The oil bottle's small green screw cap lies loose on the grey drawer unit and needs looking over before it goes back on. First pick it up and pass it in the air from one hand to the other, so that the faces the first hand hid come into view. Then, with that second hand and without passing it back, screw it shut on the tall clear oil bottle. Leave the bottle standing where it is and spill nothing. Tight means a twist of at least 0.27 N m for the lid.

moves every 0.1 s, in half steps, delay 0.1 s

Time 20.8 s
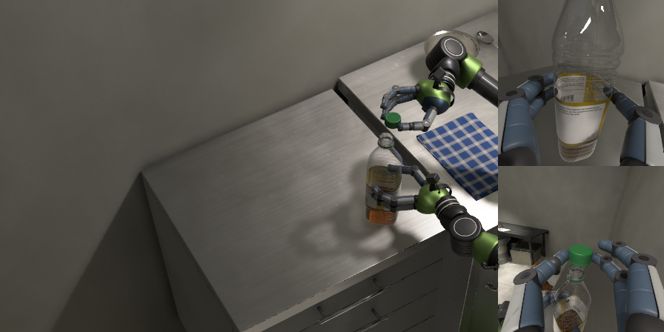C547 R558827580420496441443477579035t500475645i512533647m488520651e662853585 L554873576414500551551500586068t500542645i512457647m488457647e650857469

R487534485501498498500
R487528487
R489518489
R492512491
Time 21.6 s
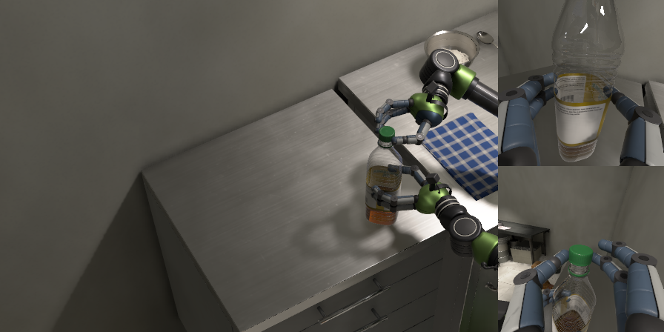C547 R554834577420496440442477578035t500475645i512533647m488521651e662853584 L554873576414500551551500586068t500543645i512457647m488457647e650857469

R501506498 L500502497
R501508498
R501510498
R501512498
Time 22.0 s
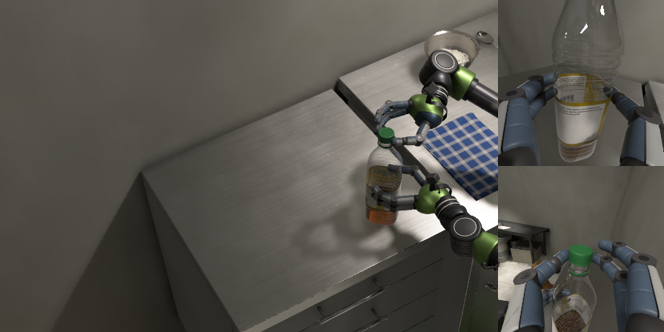C547 R554834577420496440442477578035t500475645i512533647m488521651e662853584 L554873576414500551551500586068t500543645i512457647m488457647e650857469

R501512498
R501510498
hold
hold
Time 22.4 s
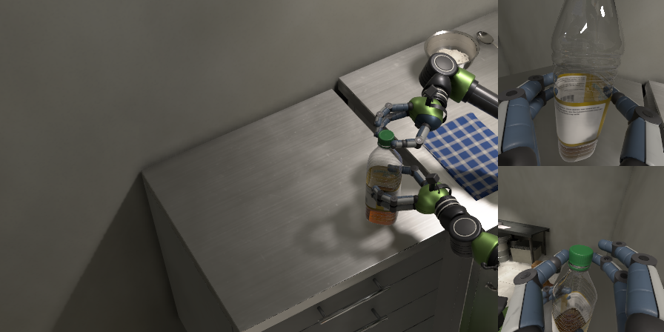C547 R554837577420496440442477578035t500475645i512533647m488521651e662853583 L554873576414500551551500586068t500543645i512457647m488457647e650857469

hold
R501502498500510500500t500498501
R502502497500520500500t500497501
R505502494500534500500t500497501
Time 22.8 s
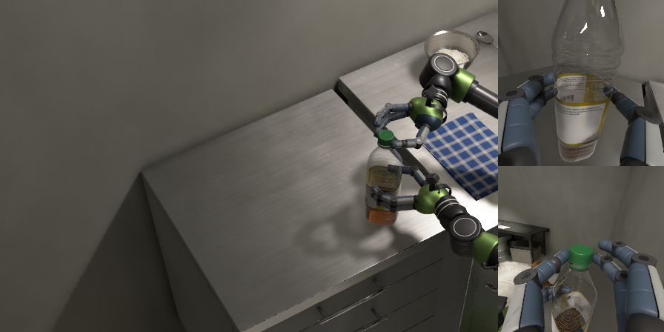C547 R554837577420496440443477579035t500475645i512533647m488521651e662853583 L554873576414500551551501586068t500542645i512457647m488457647e650857469

R506502489500544500500t500501500
R506504489501550498500t500505499
R506504489500552500500t500508498
R506504489500554500500
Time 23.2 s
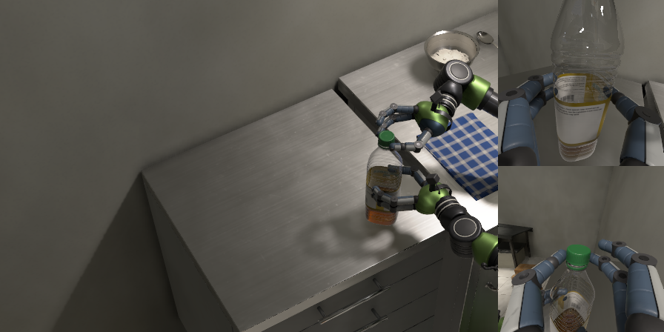C547 R554837577410496457459477588038t500471646i512533647m488518650e672856577 L554873575414500551551500586068t500542645i512457647m488457647e650857469

R505504491500554500500
R505502491498554499500t500504500
R503502490498554499500t500506500
R503504490498554499500t500508499
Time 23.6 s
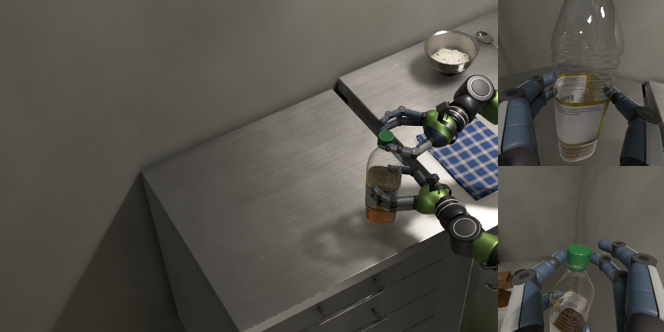C547 R554837577401496484485477596037t500472646i512533647m488518650e684857571 L554873576414500551551500586068t500542645i512457647m488457647e650857469

R503504490500554500500t500510498
R503504490500554500500t500512497
R502504491500552500500t500513496
R502502491500546500500
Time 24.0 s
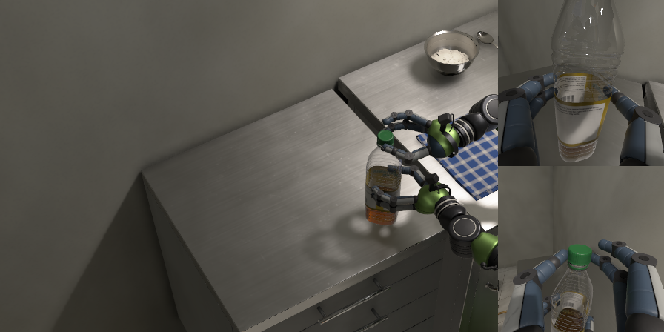C547 R554837576401497512513477596036t500473646i512533647m488519650e693857568 L554873576414500551551500586068t500542645i512457647m488457647e649857469

R502502494500538500500
R502502494500532500500
R501502496500530500500
R501502496500528500500
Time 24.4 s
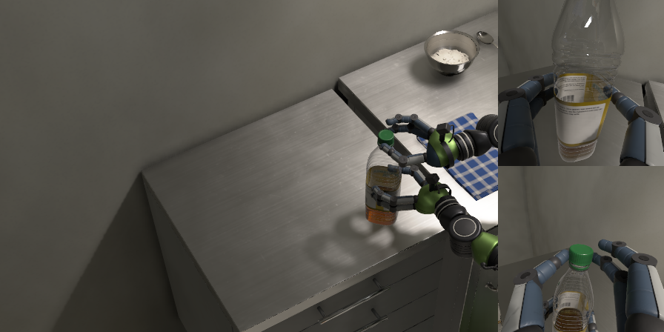C547 R554837576406497534534477591035t500475645i512533647m488521651e696857569 L554873576414500551551501586068t500542645i512457647m488457647e649857469

R499502494500528500500
R499502494500526500500
R499502494499526502500
R501502496499526502500
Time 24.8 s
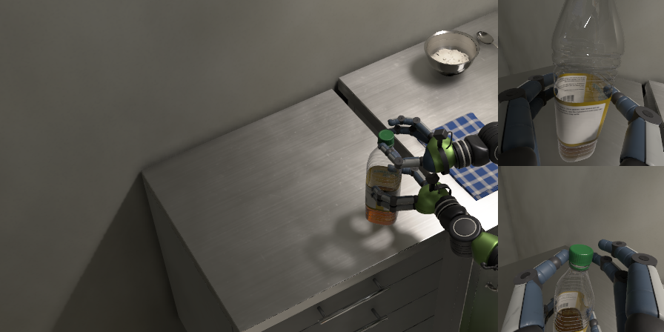C547 R554837575412497547547476585035t500475645i512533647m488521651e695857570 L554873576414500551551501586068t500542645i512457647m488457647e649857469

R500502497500528500500
R500502497500528500500
R500502497500530500500
R498502496500536500500
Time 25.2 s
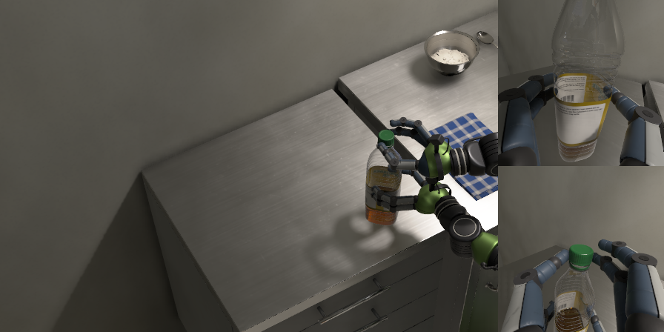C547 R554837575419496559558476578035t500475645i512533647m488521651e692857570 L554873576414500551551501586068t500542645i512457647m488457647e649857469

R498502496498544499500
R496502495497550500500
R496500495499554502500
R496500495499554502500
